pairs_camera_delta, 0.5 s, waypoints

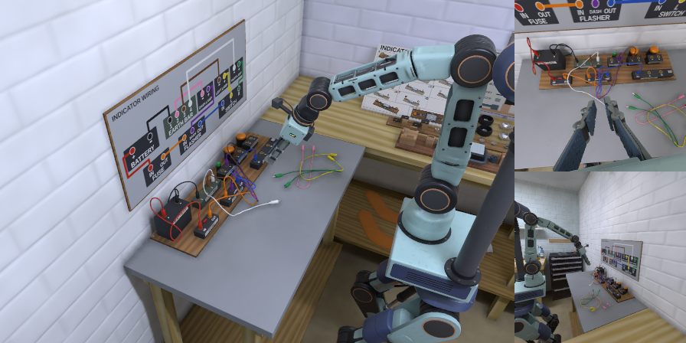R 49 -51 1279, -41 53 74, 29 -69 66, 20. Base. Camera 1009, 0 -77 -63

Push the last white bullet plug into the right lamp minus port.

position x=+3 y=+45 z=+61 rotation rx=-3.0 ry=+11.4 rz=-29.8 grip=+8 | base forward=+0 left=+0 turn_left=+0.0
